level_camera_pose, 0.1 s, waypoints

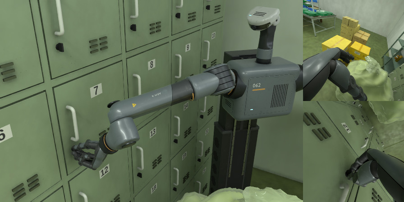R -254 537 813, -95 4 32, 7 100 7, 0, tips 19 39 123, 24 57 126, 6 50 123, -13 42 57. L 622 346 850, -75 67 1, -11 -14 98, 96, tips 17 13 122, 29 -106 124, 6 -107 125, -18 -107 121. Camera 1731, -1 41 91, 100 2 0
R437634453405504532507600507000t500500500i500500500m500500500r500500500 L656587463425567501489486598096t500500500i500500500m500500500r500500500

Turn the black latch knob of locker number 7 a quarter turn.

R436635453406510534520594527000t503539477i498473486m500486491 L655587462425567501489486598096
